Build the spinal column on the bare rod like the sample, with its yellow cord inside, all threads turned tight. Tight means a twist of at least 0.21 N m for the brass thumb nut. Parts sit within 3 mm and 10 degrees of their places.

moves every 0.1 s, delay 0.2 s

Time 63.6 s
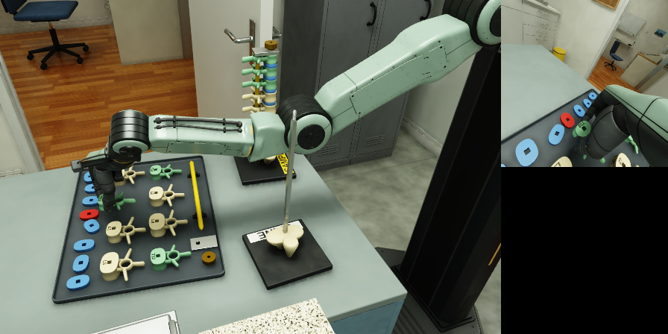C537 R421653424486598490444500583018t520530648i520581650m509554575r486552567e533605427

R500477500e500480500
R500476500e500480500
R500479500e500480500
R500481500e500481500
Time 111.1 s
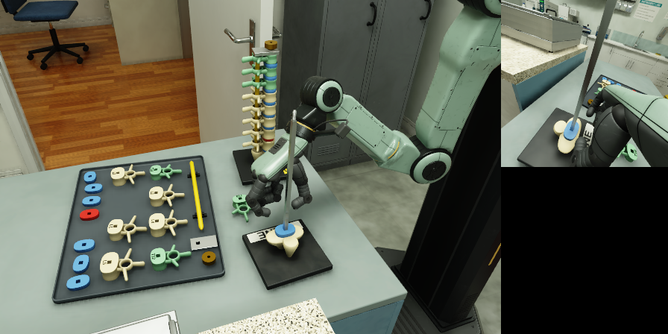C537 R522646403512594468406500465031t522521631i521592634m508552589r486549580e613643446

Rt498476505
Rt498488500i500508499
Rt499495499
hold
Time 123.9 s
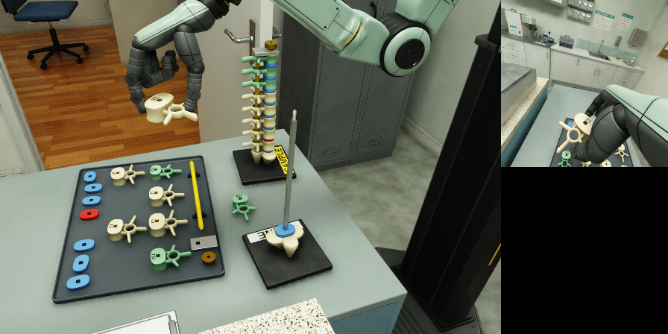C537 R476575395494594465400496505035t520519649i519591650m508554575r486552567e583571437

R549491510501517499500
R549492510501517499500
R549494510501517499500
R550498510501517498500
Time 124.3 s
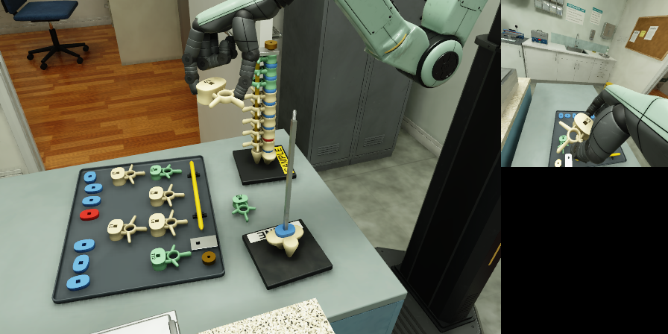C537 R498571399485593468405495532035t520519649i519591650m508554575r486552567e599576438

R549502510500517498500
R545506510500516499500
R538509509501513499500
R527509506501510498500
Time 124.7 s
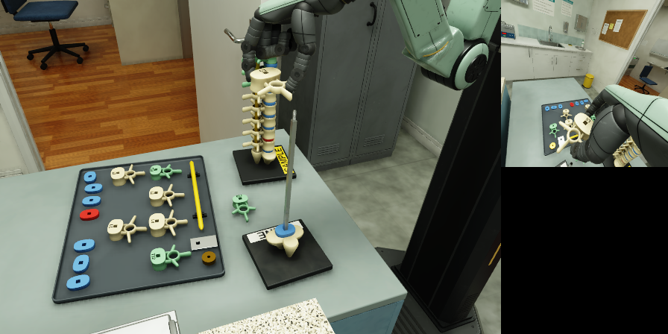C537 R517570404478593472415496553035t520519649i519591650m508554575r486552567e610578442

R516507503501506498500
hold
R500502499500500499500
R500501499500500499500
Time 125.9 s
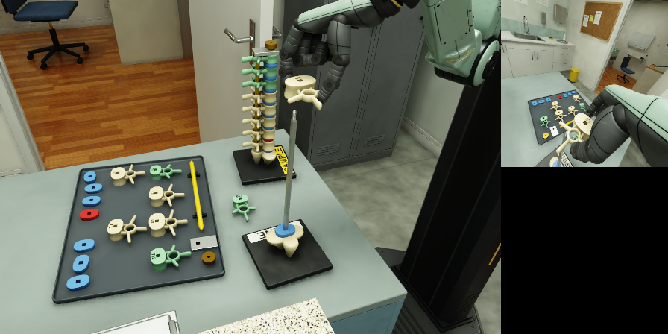C537 R528574402475594477426497567035t520519649i519591650m508554575r486552567e615578443

R497503490500501500500
R499506496
R500510500
R501512501
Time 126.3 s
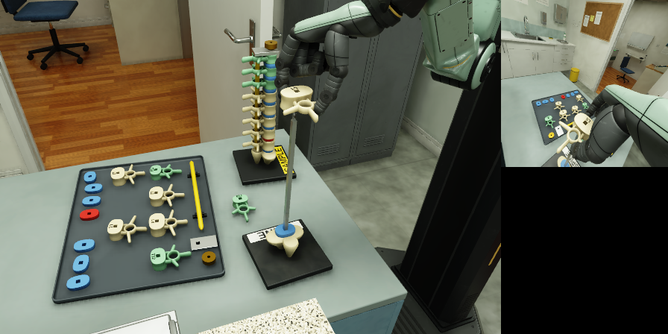C537 R527575396474594477427496568035t520519649i519591650m508554575r486552567e613578441

R501514500
R500517500
R500522500
R500530500
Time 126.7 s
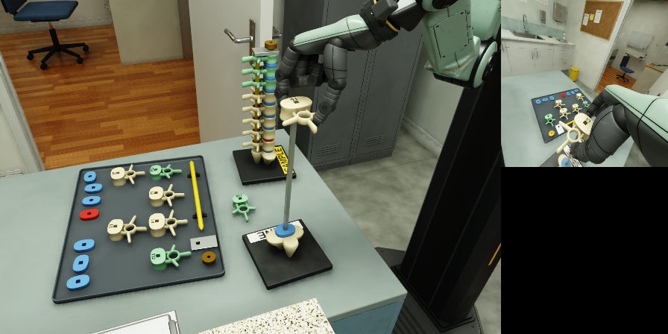C537 R527581396475594477426497568035t520519649i519591650m508554575r486552567e616578444

R500537500
R501545500
R501550500
R500552500
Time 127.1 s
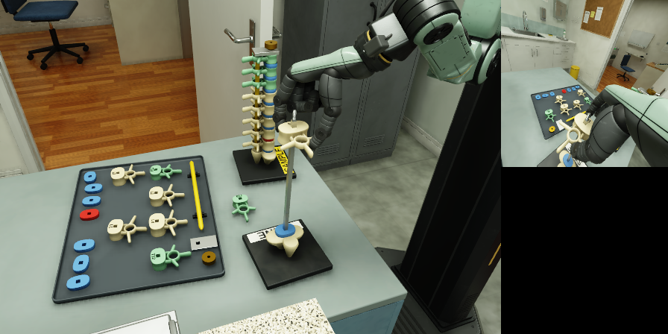C537 R527596396475594477426497568035t520519649i519592650m508554575r486552567e621578450

R500553500
R501552501
R501551500
R500551500
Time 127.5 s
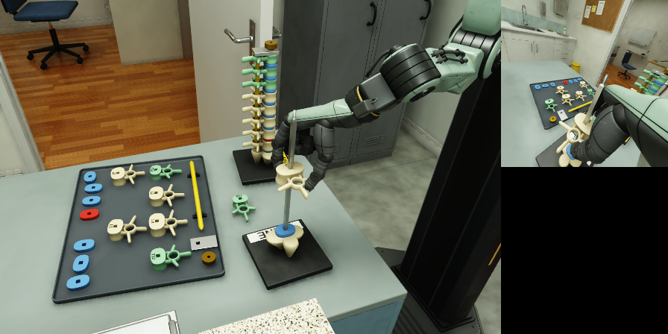C537 R527617396475594477426497568035t520519649i519592650m508554575r486552567e624578453

R500546500
R501536501
R501524500
R500515500
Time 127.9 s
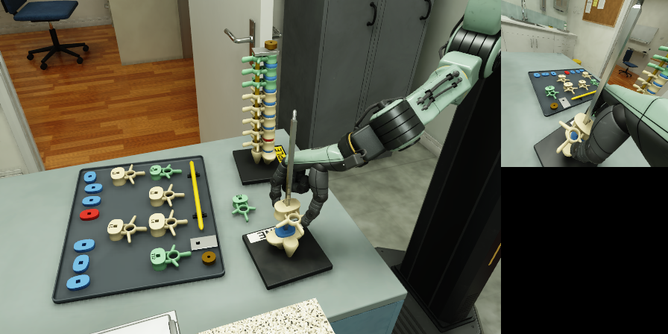C537 R527639396475594477426497568035t520519649i519592650m508554575r486552567e625578454

R500508500
R500503500
hold
hold
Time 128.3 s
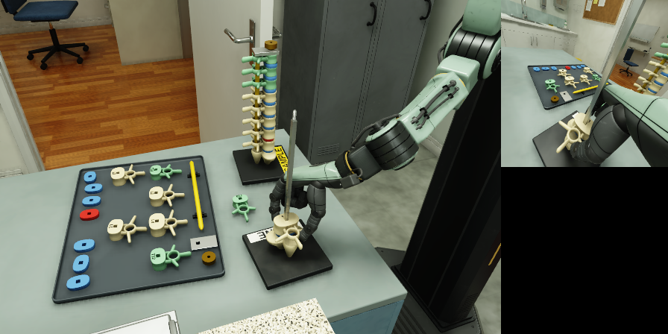C537 R527647396475594477426497568035t520519649i519592650m508554575r486552567e624578453

Rt500515498i502486499
Rt499507500i501497501m500500502r500499500
Rt499491502i500510502m500499506r500498503
Rt500478501i500524500m500498509r500497507
Rt500472499i500528498m500500508r500497508
Rt501478497m500500508r500498508
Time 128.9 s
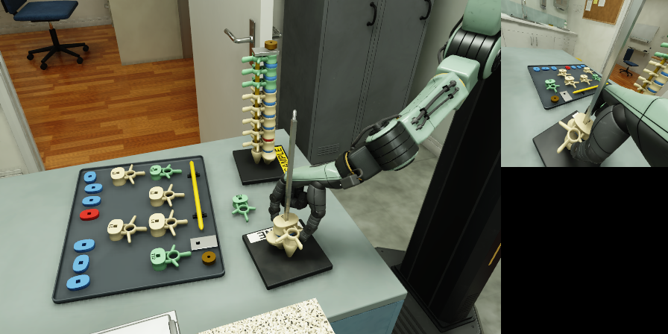C537 R527647396474594477426496568036t519518649i520594651m508554578r486551568e624578453

R500500500t500487497i500510498m500500506r500499506
Ri500505499r500500504
hold
hold
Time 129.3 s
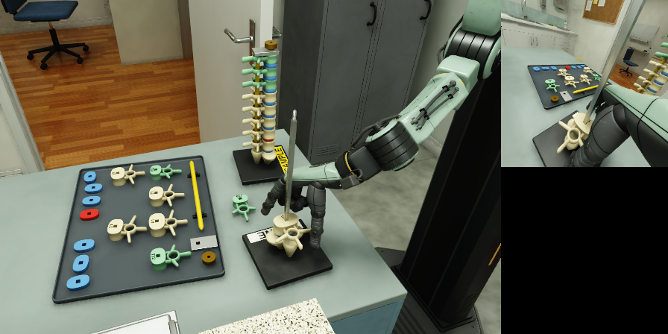C537 R527648396475594477426497568078t520490648i519622649m508553588r487548578e624578453

hold
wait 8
R504490505t500507501i500497501
R508479509t500511501i500493501
R511468512t500513501i500490501
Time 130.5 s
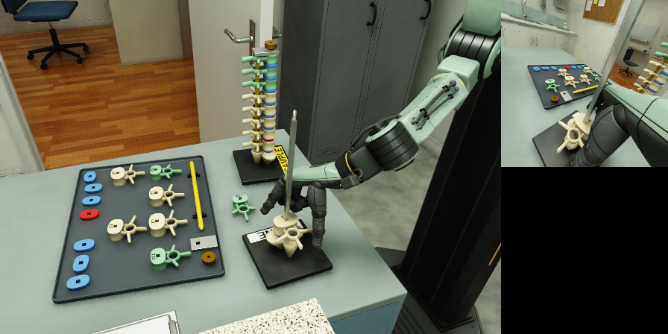C537 R527648396475594477426497568081t519488647i519623649m508552590r486548580e624578453

R512461513t500512500i500490500
R508454508t500511500i500490500
R502450503t500510499i500490500
R499449501t500510494i500490496
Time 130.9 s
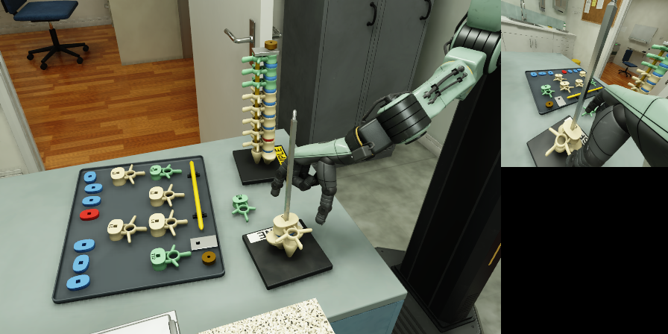C537 R532632401474594477426497568059t519503649i520611650m508552590r486548580e631577460

R497450503t501512486i500490490
R490455514502499500500t502511482i501490485
R481462526503499499500t501505489i502492486
R473470531503499499500t501503493i501496492
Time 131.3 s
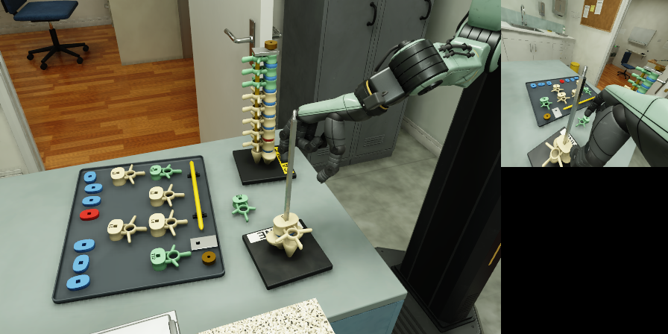C537 R532612402475594477426497568040t520516643i520598646m508552590r486548580e630577459

R467475531504500500500t501502497i500501502
R461480528t501501497i501499497
R457484525
R455487522501501503500
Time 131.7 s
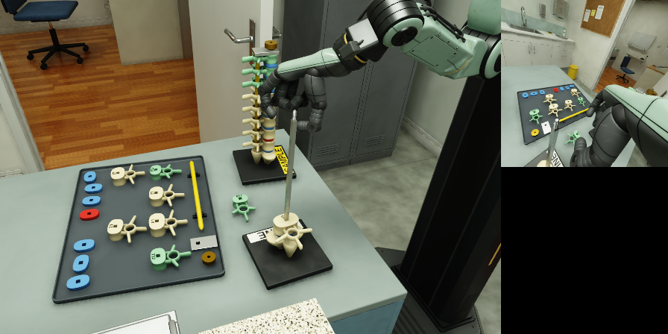C537 R521597415476595481425495566030t522523630i521591634m508552590r486548580e627578452

R453489518500502505500i500500499
R451492514498502505500
R449493511498502505500
R449495508498503506500
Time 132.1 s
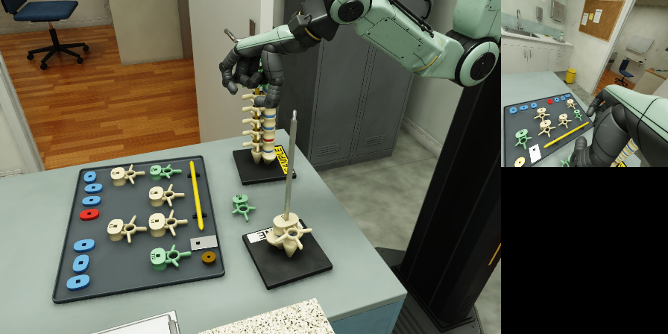C537 R498591426472594481426492567029t522523628i522590630m508552590r486548580e610578444

R449497506497503507500
R449498504496503507500
R448498503496503507500
R448498501497503507500
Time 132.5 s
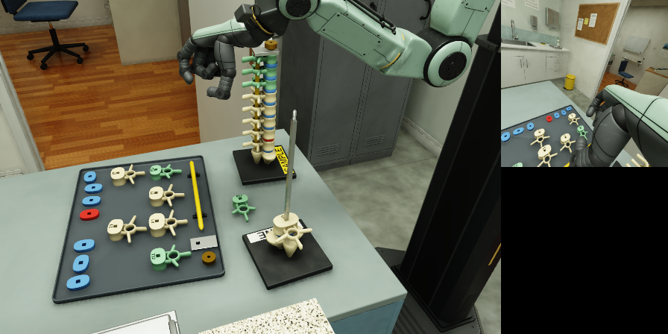C537 R475588429465591478429490570029t522523628i522590630m508552590r486548580e595575442

R448498500497503507500
R448499498497503507500
R449499498497503507500
R449499498498502506500
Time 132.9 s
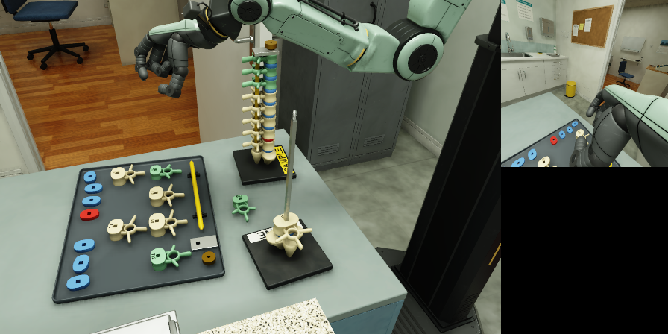C537 R452587430455586475433487573029t522523628i522590630m508552590r486548580e579570440

R449499497498502506500
R451498497498502505500
R454497497499501504500
R465498497499501503500
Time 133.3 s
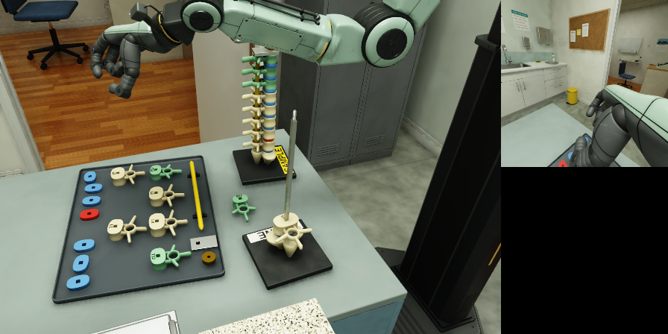C537 R431587430449582474437484576029t522523628i522590630m508552590r486548580e566563438

R477499497499501503500
R489499497
hold
hold
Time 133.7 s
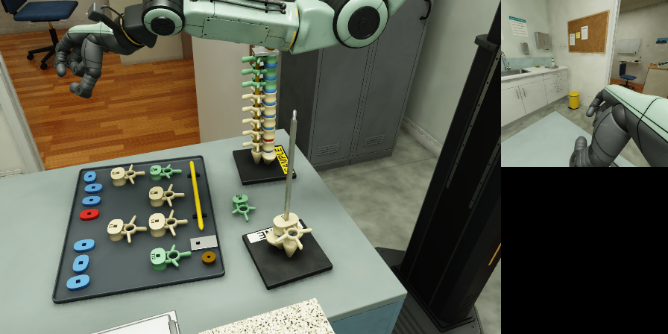C537 R415586429445579473438483577029t522523628i522590630m508552590r486548580e553554437

hold
hold
hold
hold
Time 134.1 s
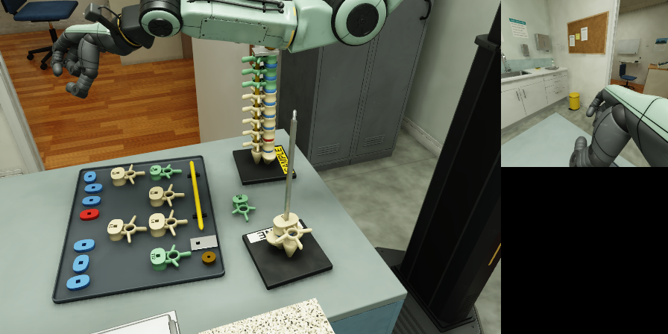C537 R415585429444578473439483577029t522523628i522590630m508552590r486548580e553553437

hold
R500500500
hold
R499500500
hold
R500501500
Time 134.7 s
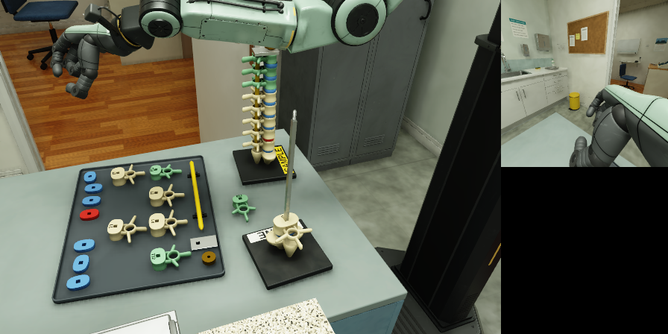C537 R415586429444578473439483577029t522523628i522590630m508552590r486548580e553553437

R501504500e500504500
R501508500e500509500
R500511499e500513500
R499515499e499516500
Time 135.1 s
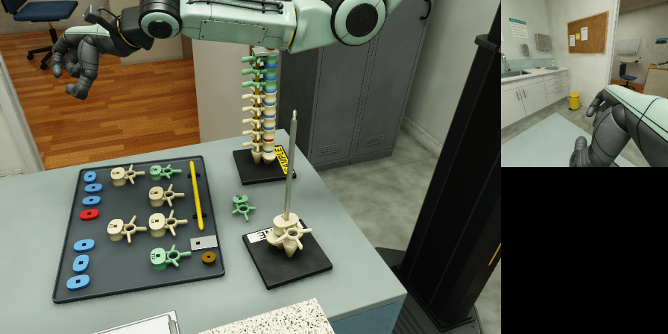C537 R414586429444578473439483577029t522523628i522590630m508552590r486548580e552553437

R499519500e499519500
R500522500e500521500
R501525500e500521500
R501524500e500520500
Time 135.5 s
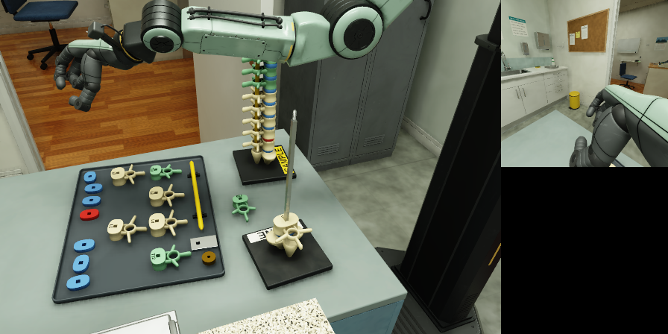C537 R414594428444579473439483577029t522523628i522590630m508552590r486548580e552560437

R500520500e500519500
R500519500e500519500
R500519500e500519500
R500519500e500519500
